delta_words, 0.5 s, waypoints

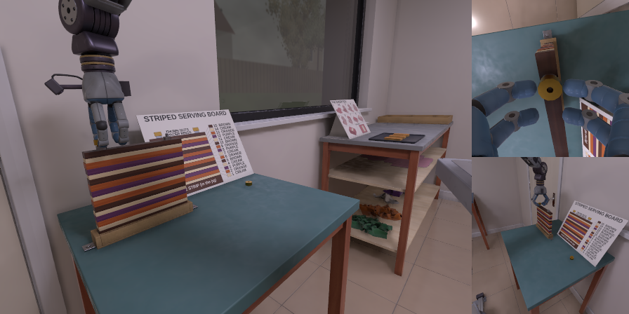R -272 79 492, 0 100 0, -59 0 80, 27, tips 18 -22 131, 18 22 131, -18 21 130, -18 -22 131. Base. Camera 1132, -1 23 97, 100 4 0

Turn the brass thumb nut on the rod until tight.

R left 17 away 8 tipnear 1 ccw 62 close 1t500499500i500501500m500500500r500500500 B500500500
